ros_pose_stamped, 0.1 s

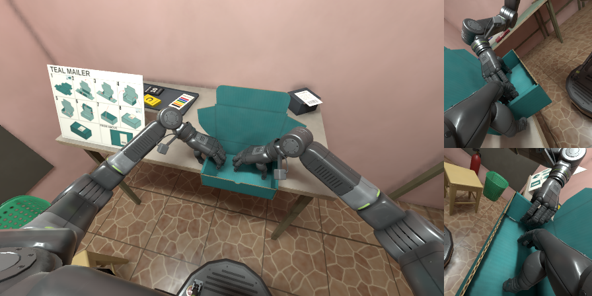R 455 13 816, 1 0 -100, 14 99 0, 88, tips 15 -5 124, 21 99 126, 4 99 125, -12 99 121, -28 99 105. L 447 159 830, 0 -11 -99, 1 99 -11, 38, tips 15 -24 123, 21 -76 125, 4 -77 125, -12 -77 122, -28 -75 109. Base. Head 14 46. Camera 97 21 1356, 63 17 -76, 24 -97 -1
right_pose: {position: {x: 0.4551, y: 0.0131, z: 0.8165}, orientation: {x: 0.072, y: 0.997, z: -0.001, w: 0.007}}
right_gripper: {position: 0.0885}
right_thumb: {thumb_x: 0.0149, thumb_y: -0.0046, thumb_z: 0.1241}
right_index: {index_x: 0.0209, index_y: 0.0987, index_z: 0.1255}
right_middle: {middle_x: 0.0042, middle_y: 0.0989, middle_z: 0.1245}
right_ring: {ring_x: -0.0121, ring_y: 0.0994, ring_z: 0.1213}
right_little: {little_x: -0.0280, little_y: 0.0992, little_z: 0.1050}
left_pose: {position: {x: 0.4475, y: 0.1594, z: 0.8300}, orientation: {x: 0.006, y: 0.998, z: -0.055, w: 0.002}}
left_gripper: {position: 0.0377}
left_thumb: {thumb_x: 0.0152, thumb_y: -0.0241, thumb_z: 0.1234}
left_index: {index_x: 0.0212, index_y: -0.0765, index_z: 0.1253}
left_middle: {middle_x: 0.0040, middle_y: -0.0772, middle_z: 0.1252}
left_ring: {ring_x: -0.0124, ring_y: -0.0771, ring_z: 0.1216}
left_little: {little_x: -0.0277, little_y: -0.0752, little_z: 0.1091}
base: {forward: 0.0000, left: 0.0000, turn_left: 0.000}
head: {pan: 0.245, tilt: 0.801}

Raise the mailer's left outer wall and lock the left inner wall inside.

right_pose: {position: {x: 0.4522, y: 0.0071, z: 0.8027}, orientation: {x: 0.071, y: 0.997, z: -0.028, w: -0.002}}
right_gripper: {position: 0.0731}
right_thumb: {thumb_x: 0.0156, thumb_y: -0.0050, thumb_z: 0.1245}
right_index: {index_x: 0.0208, index_y: 0.0982, index_z: 0.1248}
right_middle: {middle_x: 0.0049, middle_y: 0.0868, middle_z: 0.1262}
right_ring: {ring_x: -0.0122, ring_y: 0.1000, ring_z: 0.1214}
right_little: {little_x: -0.0281, little_y: 0.0999, little_z: 0.1052}
left_pose: {position: {x: 0.4488, y: 0.1632, z: 0.8262}, orientation: {x: 0.019, y: 0.998, z: -0.065, w: -0.001}}
left_gripper: {position: 0.0320}
left_thumb: {thumb_x: 0.0152, thumb_y: -0.0265, thumb_z: 0.1234}
left_index: {index_x: 0.0212, index_y: -0.0732, index_z: 0.1253}
left_middle: {middle_x: 0.0039, middle_y: -0.0748, middle_z: 0.1252}
left_ring: {ring_x: -0.0124, ring_y: -0.0769, ring_z: 0.1216}
left_little: {little_x: -0.0277, little_y: -0.0732, little_z: 0.1091}
head: {pan: 0.243, tilt: 0.798}
